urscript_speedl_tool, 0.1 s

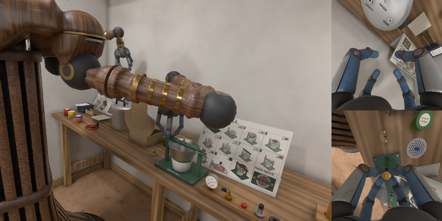R 44 357 918, 0 100 0, 99 0 -11, 23, tips 0 -21 178, 20 -1 177, 0 21 178, -23 -1 177. L -330 75 1565, 13 94 31, -64 32 -70, 69, tips 0 45 179, 45 0 179, 0 -44 179, -44 0 178. Base. Camera 1304, 2 25 97, 100 -8 0

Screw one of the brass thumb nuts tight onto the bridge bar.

speedl(in_tool([-0.008, 0.002, -0.001, 0.02, -0.02, 1.78]), a=5) # right
rq_move(245) # right
set_thumb([0.000, 0.000, 0.000]) # right
set_index([0.000, 0.000, 0.000]) # right
set_middle([0.000, 0.000, 0.000]) # right
set_ring([0.000, 0.000, 0.000]) # right
speedl(in_tool([0.000, 0.000, 0.000, 0.00, 0.00, 0.00]), a=5) # left
rq_move(165) # left
set_thumb([0.000, 0.000, 0.000]) # left
set_index([0.000, 0.000, 0.000]) # left
set_middle([0.000, 0.000, 0.000]) # left
set_ring([0.000, 0.000, 0.000]) # left
set_base([0.000, 0.000, 0.00])
